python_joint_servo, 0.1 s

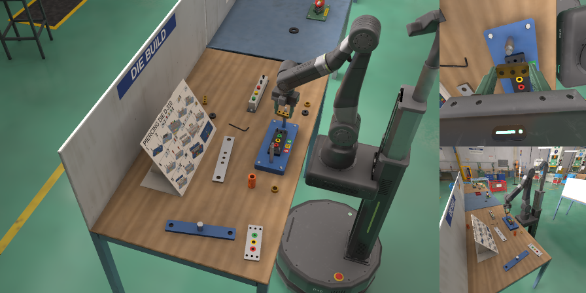R joints -1 8 120 0 52 -81, 325 -64 145, 0 -1 -100, -99 14 -1, 56. Torso joints 475. Base. Camera 82 1444 1493, 24 -65 -72, -95 -32 -2
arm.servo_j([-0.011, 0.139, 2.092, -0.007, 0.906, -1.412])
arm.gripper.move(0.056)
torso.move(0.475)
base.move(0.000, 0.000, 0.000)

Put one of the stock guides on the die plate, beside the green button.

arm.servo_j([-0.073, 0.221, 2.159, -0.008, 0.757, -1.454])
arm.gripper.move(0.046)
